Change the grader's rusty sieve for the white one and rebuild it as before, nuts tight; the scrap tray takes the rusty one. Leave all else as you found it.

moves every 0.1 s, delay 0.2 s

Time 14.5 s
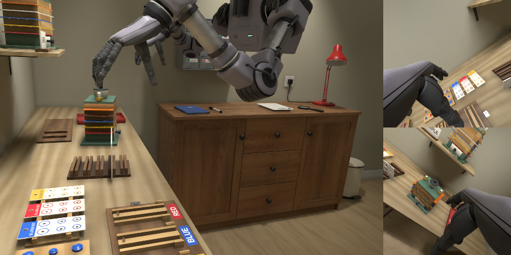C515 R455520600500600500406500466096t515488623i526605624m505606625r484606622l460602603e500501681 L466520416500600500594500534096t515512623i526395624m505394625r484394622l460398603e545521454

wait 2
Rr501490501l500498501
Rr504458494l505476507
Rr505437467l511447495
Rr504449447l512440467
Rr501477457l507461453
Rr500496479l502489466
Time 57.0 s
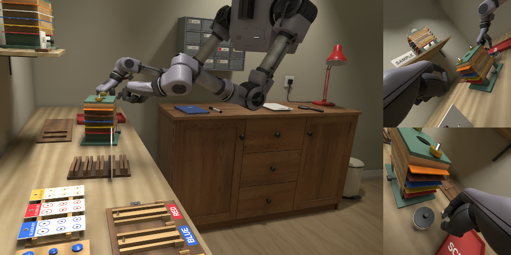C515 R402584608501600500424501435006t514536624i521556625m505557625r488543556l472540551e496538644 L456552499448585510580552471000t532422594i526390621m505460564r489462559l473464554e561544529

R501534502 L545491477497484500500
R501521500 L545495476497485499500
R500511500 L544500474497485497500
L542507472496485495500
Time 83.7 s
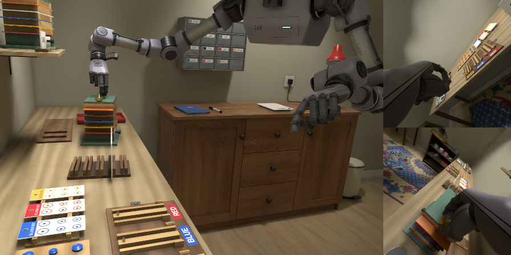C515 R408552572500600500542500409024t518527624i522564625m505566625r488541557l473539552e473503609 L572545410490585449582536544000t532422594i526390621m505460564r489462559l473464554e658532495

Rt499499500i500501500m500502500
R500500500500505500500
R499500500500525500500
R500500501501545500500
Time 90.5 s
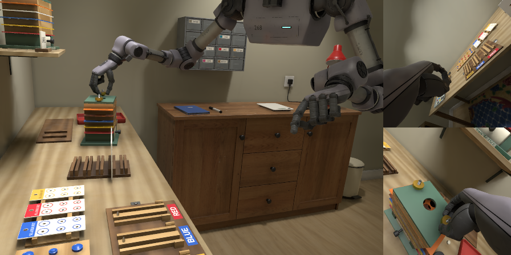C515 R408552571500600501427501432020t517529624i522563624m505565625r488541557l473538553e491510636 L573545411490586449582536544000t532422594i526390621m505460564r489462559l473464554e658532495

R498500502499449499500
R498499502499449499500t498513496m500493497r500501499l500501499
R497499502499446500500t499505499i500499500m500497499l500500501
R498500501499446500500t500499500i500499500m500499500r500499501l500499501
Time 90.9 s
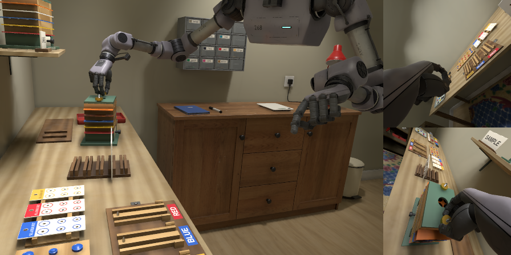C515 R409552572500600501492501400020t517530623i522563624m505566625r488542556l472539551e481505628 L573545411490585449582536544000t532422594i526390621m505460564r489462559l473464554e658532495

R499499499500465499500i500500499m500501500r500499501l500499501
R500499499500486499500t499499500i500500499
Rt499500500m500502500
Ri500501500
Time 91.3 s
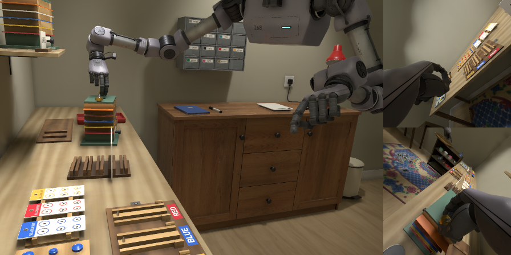C515 R408552572500600500543500410024t518527624i522565624m505566625r488541557l473539552e473502609 L572545411490585449582536544000t532422594i526390621m505460564r489462559l473464554e658532495

R500499499501503500500
R499500500501521500500
R499501500501542500500t499501499i500499500
R501501500500551500500
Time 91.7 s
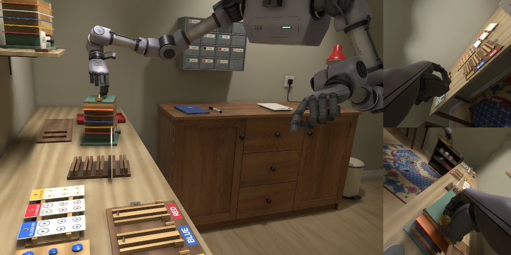C515 R408552572500600501531501405026t517526624i522566624m505568625r488541557l473539552e475504614 L572545410490585449582536544000t532422594i526390621m505460564r489462559l473464554e658532495

R501500499499554501500i500497500
R500499498499552501500
R500499497498551501500t501501500i500497500
R500500498499551501500i500497500
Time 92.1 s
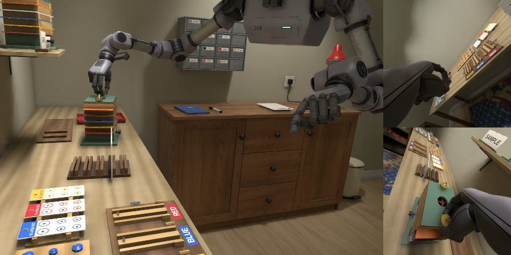C515 R408552572501600501448502415025t516526623i522565624m505568625r488541557l473539552e486506635 L572545411490586449582536544000t532422594i526390621m505460564r489462559l473464554e658532495

R500501498499554501500
R498501499500556501500i500498499
R498500500500556501500i500498499
R498500500501556500500
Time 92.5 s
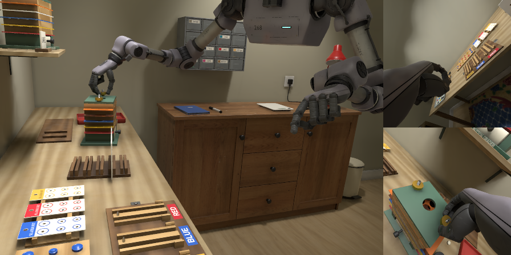C515 R408552571500600500405500468025t517526624i522564624m505568625r488541557l473539552e495518629 L573545411490585449582536544000t532422594i526390621m505460564r489462559l473464554e658532495

R499500500501555500500t499499501i500503501r500499502l500500502
R499500499501555500500t498498501i500505502m500497501r500499509l500499507
R500501500501554499500m500496500
R500500500502540499500t499502500i500501501m500499500
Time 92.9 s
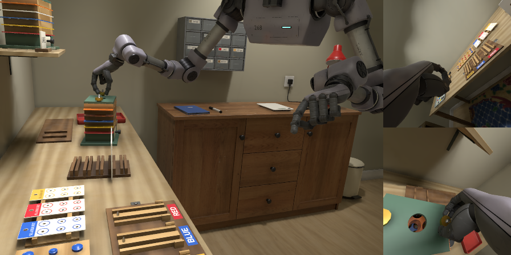C515 R407552572499600499413500549027t516524624i522566625m505567625r489540560l473538555e496527602 L572545410490585449582536544000t532422594i526390621m505460564r489462559l473464554e658532495

R500500499t500510498i500495499m500497498r500500501l500500501
R501501500501503499500t501518496i499491498m500493497r500500497l500500498
Rt502520494i499490497m500491496
R501501500500486499500r500500497l500500497
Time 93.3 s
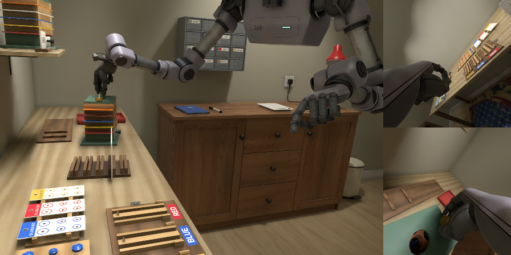C515 R407552572500600500435500576022t515528624i522564625m505566625r489540565l473538558e493525590 L572545411490585449582536544000t532422594i526390621m505460564r489462559l473464554e658532495

R501501500500464499500t501515496i500494499m500490497r500500497
R501500500500451500500t500511497i500496499m500492498l500500498
R501500500500446500500t499514496i500495498m500491497r500500497l500500498
R501500501500444500500t499516495i500494498r500501497l500500498
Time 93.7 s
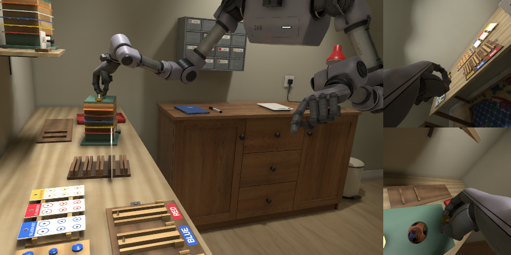C515 R407552571500600500409500541020t516529624i522563625m505565625r489540561l473538555e496527603 L573545410490586449582536544000t532422594i526390621m505460564r489462559l473464554e658532495

R501500501499444500500t500519494m500490496l500501498
R501500501499444499500r500501498l500501498
R501500501499446499500r500501498l500501498
R500500501499446499500
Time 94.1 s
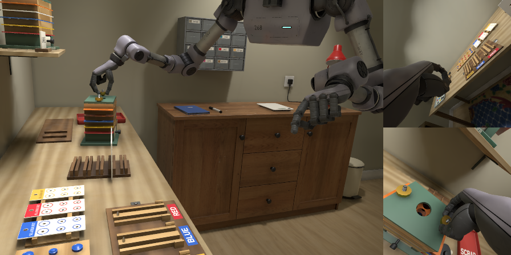C515 R408552571500600501408501460020t516529624i522563624m505565625r488541558l473538553e494517630 L573545411490586449582536544000t532422594i526390621m505460564r489462559l473464554e658532495

R500500502499448499500
R499500502499448499500t499519494m500491497r500501499l500501499
R499500502499448500500
R498500502499447500500t499511497i500496499m500494498
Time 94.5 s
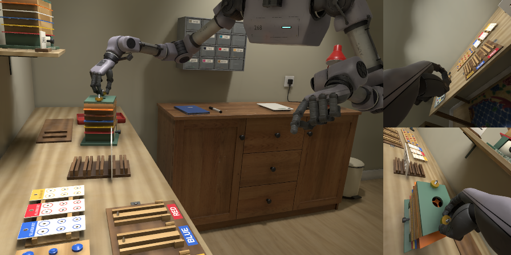C515 R409552572500600502463502407020t517529624i522563624m505565625r488542556l473539551e485506635 L573545411490585449582536544000t532422594i526390621m505460564r489462559l473464554e658532495

R498500502499446499500t500502500i500499500m500499500r500499501l500499501
R499500500499453499500t500499500i500499500m500500499
R500499499500473499500t499498500i500499500m500500499
Ri500500499m500501500
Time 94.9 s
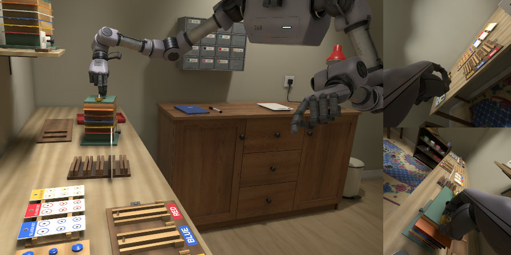C515 R408552573499600500537500407022t518528624i522564625m505566625r488542556l473539552e474503612 L572545410490585449582536544000t532422594i526390621m505460564r489462559l473464554e658532495

Rt499500499i500501499m500502500
Rt499499500i500502500m500503501
R499500499500508500500i500502500m500502500
R499501500500530500500t499499500i500501500
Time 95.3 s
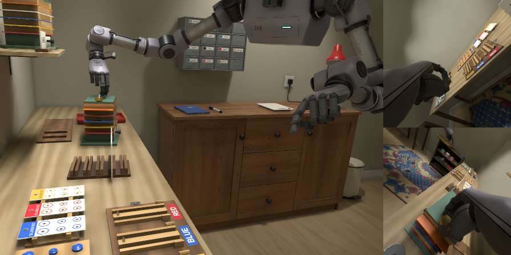C515 R408551573500600500543500410026t517526624i522565624m505567625r488542557l473539552e473502609 L572545411490585449582536544000t532422594i526390621m505460564r489462559l473464554e658532495

R500501501500547500500
R502500500500552500500
R500500498499552501500
R500500497499552501500i500498500
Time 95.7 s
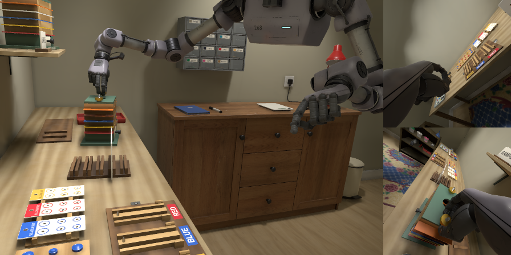C515 R408552573501600502486502401028t516525624i522568625m505569625r488542557l473539552e482505629 L573545411490586449582536544000t532422594i526390621m505460564r489462559l473464554e658532495

R501500497499550501500i500499500
R500500497499552501500i500500501r500500501l500500501
R499500498499554501500i500501500r500500502
R498500499500556501500r500499502l500500502
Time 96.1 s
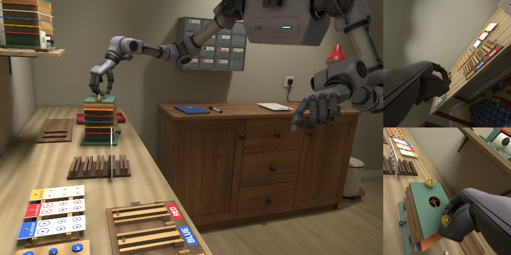C515 R408552572501600500421501438028t516525624i522566625m505569625r488542557l473539552e491511636 L572545411490585449582536544000t532422594i526390621m505460564r489462559l473464554e658532495

R498500499501556501500i500501500r500499503l500499503
R499500500501555501500t499500500i500502500r500499505l500499504
R499500500501556500500i500501501r500499507l500499505
R499500500502556500500t499499500i500497500m500496500l500500504
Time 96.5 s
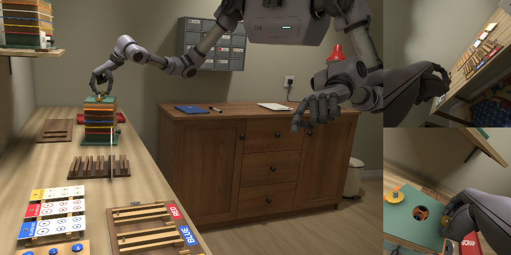C515 R407552572500600499401500516029t516525624i522568625m505569625r489541561l473538555e497526613 L572545411490585449582536544000t532422594i526390621m505460564r489462559l473464554e658532495

R499499499502552500500
R501499499502532500500i500495500m500496500
R501500500t500502500i500501500m500499500
Rt501508498i500498499m500496498r500500499l500500499
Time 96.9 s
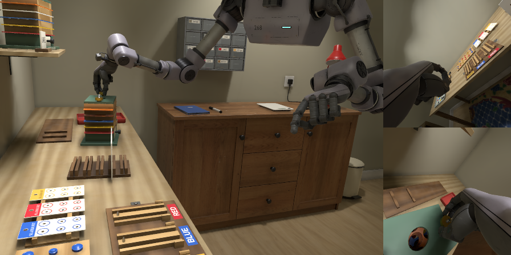C515 R407551571499600499434500575027t515524624i522565625m505568626r489540566l473538559e493526591 L572545410490585449582536544000t532422594i526390621m505460564r489462559l473464554e658532495

R501501499500495499500t501515497i500495498m500493497r500500497l500500497
R501501499500477500500t501518495i499491497m500491496
R501500500500458500500r500500497
R501500501500448500500m500489496r500500497l500500498
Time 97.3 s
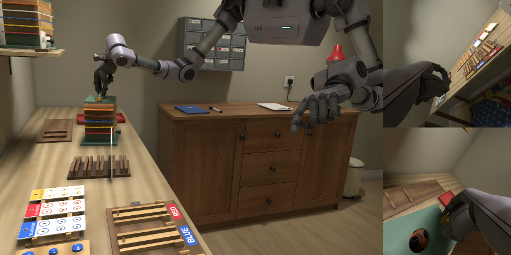C515 R407552571500600500425500566021t515529623i522563624m505567625r489540563l473538557e495527594 L572545410490585449582536544000t532422594i526390621m505460564r489462559l473464554e658532495

R501500501500445500500t500515496l500500498
R501500501500445500500i500494499m500491497r500500497l500500498
R501500501499445499500r500501497l500501498
R501499502499444499500
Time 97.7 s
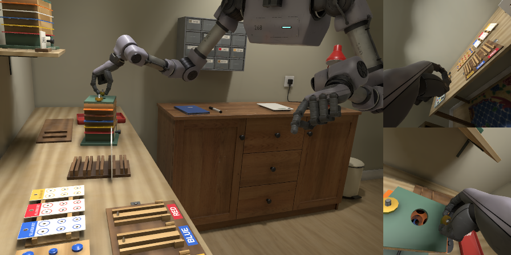C515 R408552571500600501400500493020t517528624i522562624m505565624r489540560l473538555e496524620 L573545410490586449582536544000t532422594i526390621m505460564r489462559l473464554e658532495

R501499502499445499500t499516495r500501498l500501498
R500500502499446500500
R499500503499449500500r500501498l500501498
R499500503499450499500
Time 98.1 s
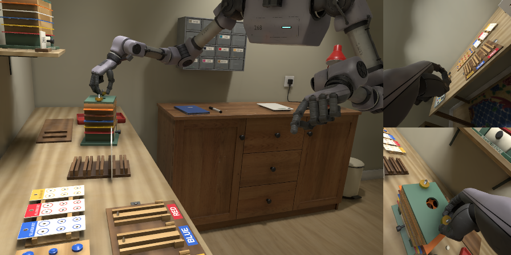C515 R408552571500600501438501422020t517529624i522562624m505565624r488541557l473539552e489508637 L572545411490586449582536544000t532422594i526390621m505460564r489462559l473464554e658532495

R498500502499449499500t498514496m500492498r500501499
R498500502499447500500t499506498i500497499m500496499
R498500502500446500500t499500500i500499500m500500499r500499501l500499501
R499499500500460499500t500499500i500500499m500500499r500499501
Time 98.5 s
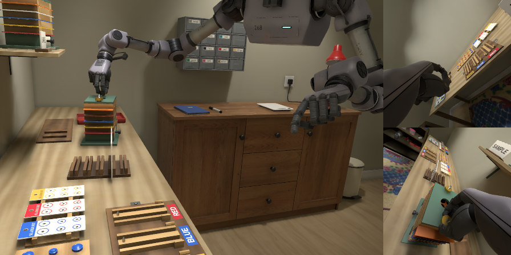C515 R409552572500600500509500400020t517529623i522563625m505565625r488542556l472540551e479505623 L573545411490585449582536544000t532422594i526390621m505460564r489462559l473464554e658532495

R500499499500483499500t500499500i500499500m500501500
Rt499500500i500500499
Rt499499500i500501500m500502501
Rm500501500
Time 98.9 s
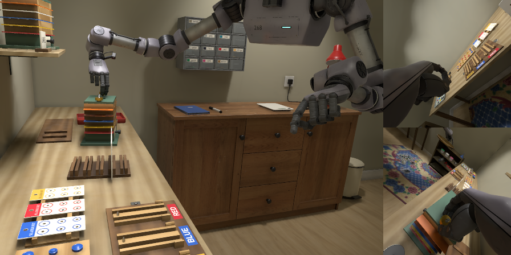C515 R408552572500600500544500410024t518526624i522564625m505566624r488541557l473539552e473502609 L572545411490585449582536544000t532422594i526390621m505460564r489462559l473464554e658532495

R499500500501517500500m500501500
R499500500501539500500
R501501501500551500500
R501500499499553501500t500501500
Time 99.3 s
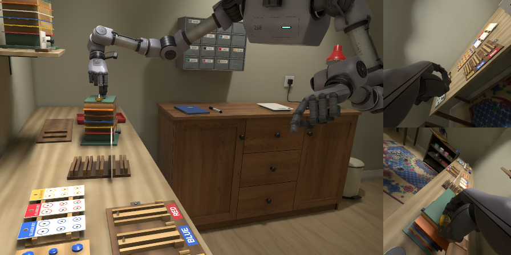C515 R408552572500600502517502402027t517525624i522566625m505568625r488541557l473539552e477505619 L572545410490585449582536544000t532422594i526390621m505460564r489462559l473464554e658532495

R500499498499552501500t500502500i500497500
R500500497499550501500
R500500497499551501500
R500500498499553501500i500498499
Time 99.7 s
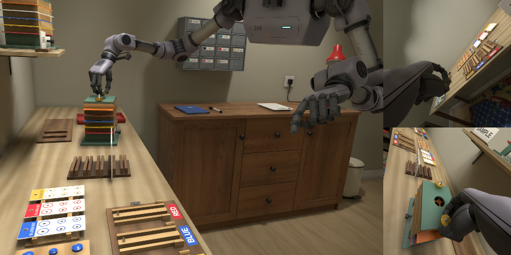C515 R408552572501600501443502418026t517526624i522565625m505568625r488541557l473539552e488507637 L572545411490586449582536544000t532422594i526390621m505460564r489462559l473464554e658532495

R499500499499555501500
R498500499500556501500
R498500500501556501500
R499500500501555500500t500501499
